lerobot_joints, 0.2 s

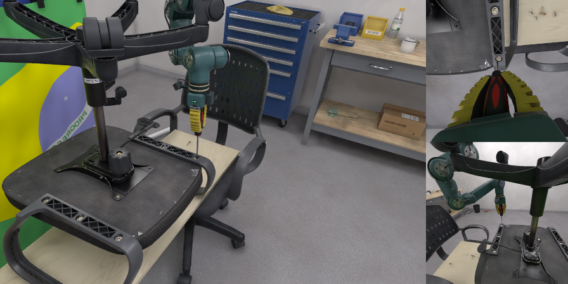R joints 37 -64 61 114 0 -107 -47, 116 -160 889, 6 -4 -100, -17 98 -5, 15. Torso joints 317. Base. Camera 529 -955 1425, -34 76 -55, 89 45 7
{"j1.pos": 36.7, "j2.pos": -63.8, "j3.pos": 61.3, "j4.pos": 114.0, "j5.pos": 0.2, "j6.pos": -107.4, "j7.pos": -46.7, "grip.pos": 17, "t1.pos": 316.7, "forward.pos": 0.0, "left.pos": 0.0, "turn_left.pos": 0.0}

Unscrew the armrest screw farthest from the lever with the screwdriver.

{"j1.pos": 34.1, "j2.pos": -63.5, "j3.pos": 60.8, "j4.pos": 113.9, "j5.pos": -2.0, "j6.pos": -107.5, "j7.pos": -15.8, "grip.pos": 4, "t1.pos": 316.8, "forward.pos": 0.0, "left.pos": -0.1, "turn_left.pos": 0.0}
